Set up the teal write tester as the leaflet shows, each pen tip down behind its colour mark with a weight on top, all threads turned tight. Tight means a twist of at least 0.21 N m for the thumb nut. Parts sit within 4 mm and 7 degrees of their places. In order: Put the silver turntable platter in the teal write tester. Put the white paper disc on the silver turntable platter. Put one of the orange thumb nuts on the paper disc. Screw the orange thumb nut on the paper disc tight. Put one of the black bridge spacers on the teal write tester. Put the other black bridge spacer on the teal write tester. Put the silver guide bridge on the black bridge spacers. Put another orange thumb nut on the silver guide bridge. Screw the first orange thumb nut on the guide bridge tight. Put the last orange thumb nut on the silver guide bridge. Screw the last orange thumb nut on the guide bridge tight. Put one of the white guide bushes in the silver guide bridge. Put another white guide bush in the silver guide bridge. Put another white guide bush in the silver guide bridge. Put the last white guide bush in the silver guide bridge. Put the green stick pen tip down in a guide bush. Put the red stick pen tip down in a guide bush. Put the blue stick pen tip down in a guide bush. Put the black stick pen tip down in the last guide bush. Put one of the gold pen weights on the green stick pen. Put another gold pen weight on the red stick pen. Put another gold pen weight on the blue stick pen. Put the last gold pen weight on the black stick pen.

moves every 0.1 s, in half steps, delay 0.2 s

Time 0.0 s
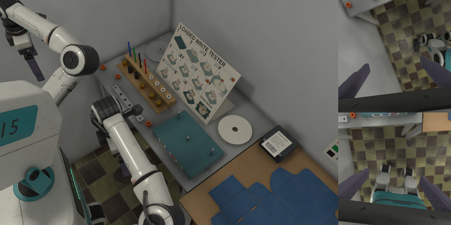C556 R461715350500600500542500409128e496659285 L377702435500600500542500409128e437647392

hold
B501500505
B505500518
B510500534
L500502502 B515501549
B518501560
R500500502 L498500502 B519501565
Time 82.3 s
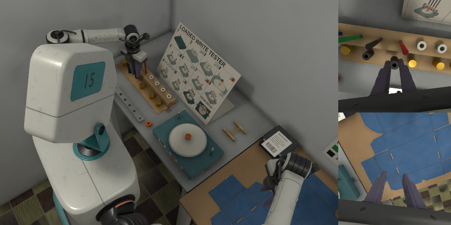C556 R584739324500600501512501401040e543672260 L462775489501600501581500442020e391698464

L548470408498484500500
L555472412498484500500e543488508
Re502504500 L560474415498484500500e557484509
L564478418498484500500
L566478419498484500500
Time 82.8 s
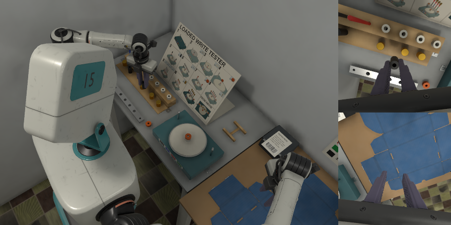C556 R583739324500600501512501401040e543672260 L475766464500600500589500455020e400695466

L568476419500484500500
L568476419500484500500
L568476419498484500500e584484490
L567478421498484500500e588480483
L567478421500484500500
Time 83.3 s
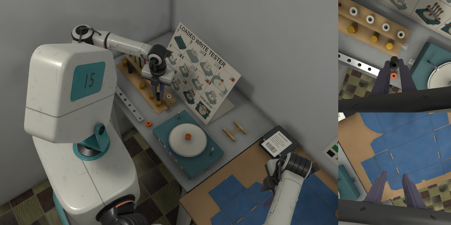C556 R584739324500600501512501401040e543673260 L494760442500600500595500469020e423692466

L568476419500484498500
L566476419498484498500
L567478421498484498500
L568478419500484498500
L568476419500484500500
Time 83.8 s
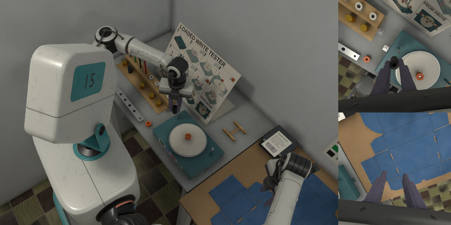C556 R584739324500600501512500401040e543673260 L512754420500600500599500484020e447688457

L567478421500484500500
L569480421498484498500e570482434
L571484422498484498500
L575488425500484498500
L576494429500486498500
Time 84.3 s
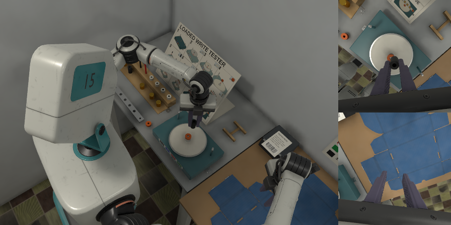C556 R584739324500600500512500401040e543673260 L531748398499600500600501500020e468684439

L570498438500486498500
L553500455500490498500
L535500473501494496500
L517500489
hold
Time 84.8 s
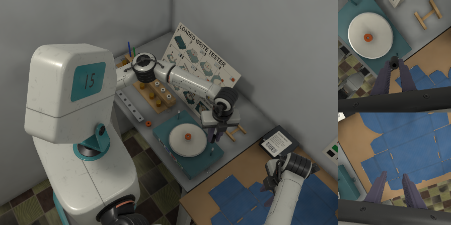C556 R584739324500600501512501401040e543673260 L547747383500600500599500511020e481684419

hold
hold
L500510498
L499520496
L499534494
